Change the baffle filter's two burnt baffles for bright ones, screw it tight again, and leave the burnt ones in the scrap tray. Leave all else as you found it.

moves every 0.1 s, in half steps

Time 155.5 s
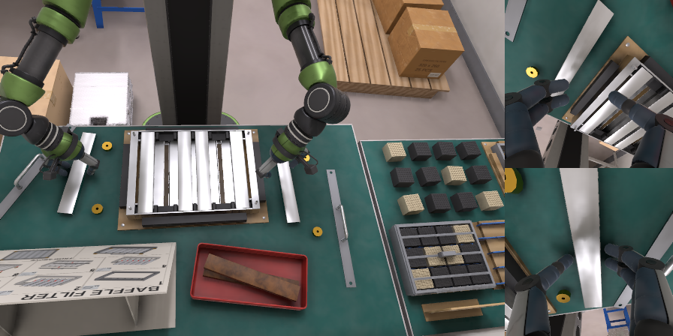C562 R415717352500600500400500505046t500468645i512531646m488531647e428622424 L543695351500600500419500441052t500535633i512466634m488466634e534621442

Ri500495500
Rt500505500i500495500m500495500
Rt500505500i500495500m500495500
Rt500505500i500496500m500495500
Rt500505500i500495500m500495500
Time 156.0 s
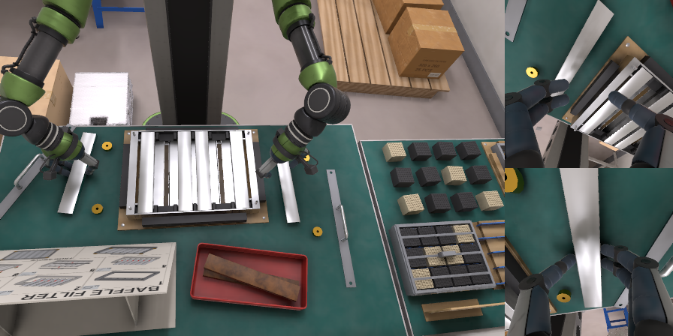C562 R415716352500600500400500505034t500473646i512524646m488524647e428622424 L543695351500600500419500441052t500535633i512466634m488466634e534621442

Rt500502500i500499500m500499500
Rt500507498i500497499m500497499
Rt500512496i500493498m500493498
Rt500515495i500491497m500491497
R500498502t500513496m500491497
R500494502t500513496i500490497m500490497
R500482502
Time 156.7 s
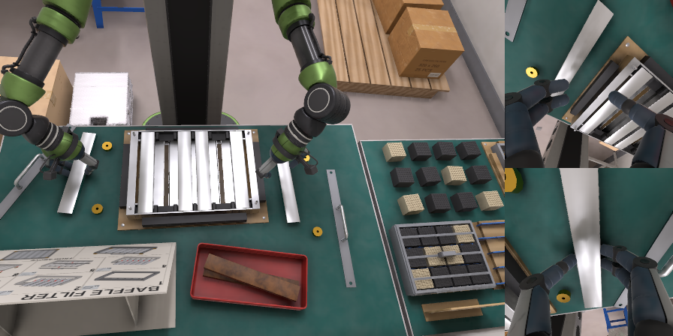C562 R415717352500600500400499505031t500475645i512523646m488523646e428622424 L543695351500600500419500441052t500535633i512466634m488466634e534621442

R500466502
R500446502
R500428502
R500416502
R506416502
